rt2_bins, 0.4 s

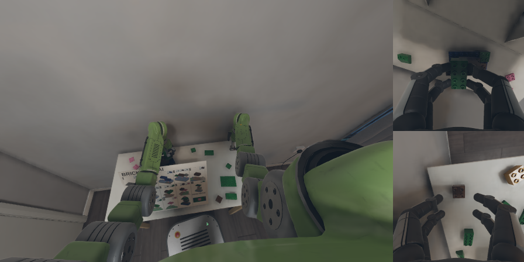R 519 -407 65, 0 0 -100, -97 23 0, 58, tips 18 -37 147, 18 37 147, -18 37 146, -18 -37 146. L 541 41 120, 0 0 -100, -21 98 0, 25, tips 18 21 145, 18 -20 146, -18 -19 146, -18 21 146. Base. Camera 105 -23 911, 57 -17 -81, -29 -96 0

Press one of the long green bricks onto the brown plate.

0 128 128 128 128 128 128 138 128 128 128 128 128 128 128 128 128 128 128 128 128 128 122 128 127 129 235 128 128 128 128 128 128 128 128 128 128 128 128 128 128 128
